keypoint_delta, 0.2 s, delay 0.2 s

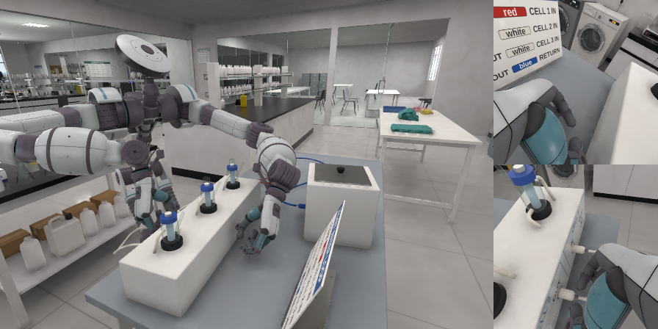R -249 452 721, 60 78 18, -32 44 -84, 13, tips 24 35 134, 26 82 135, 9 54 93. L -28 472 636, -73 68 -5, -30 -26 92, 10, tips 25 -37 133, 26 -79 135, 9 -54 93. Base. Camera 1360, -1 33 94, 100 2 0

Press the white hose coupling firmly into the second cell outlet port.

R502519500502498504499502496t500500500i500500500m500500500 L492509503499499504501501496t500500500i500500500m500500500 B500500500
